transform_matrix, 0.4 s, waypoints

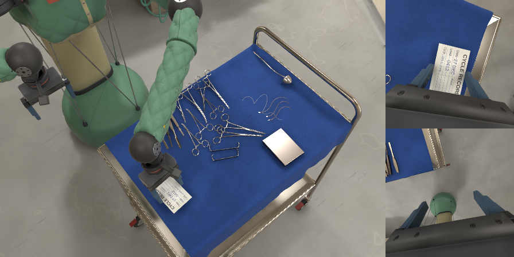R 637 -281 1096, 0 0 -100, 0 -100 0, 110. L 1010 -145 912, 34 3 -94, 9 -100 0, 76. Camera 1429 -301 2029, -42 27 -86, 61 79 -5
right matrix: 1.000 0.001 -0.002 0.637 0.001 -1.000 0.000 -0.281 -0.002 0.000 -1.000 1.096; gripper: 0.110
left matrix: 0.936 0.088 0.340 1.010 0.082 -0.996 0.032 -0.145 0.342 -0.002 -0.940 0.912; gripper: 0.076

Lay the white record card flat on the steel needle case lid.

right matrix: 1.000 0.001 -0.001 0.637 0.001 -1.000 -0.001 -0.281 -0.001 0.001 -1.000 1.096
left matrix: 0.939 0.034 0.342 1.047 0.033 -0.999 0.010 -0.007 0.343 0.002 -0.940 0.928; gripper: 0.074
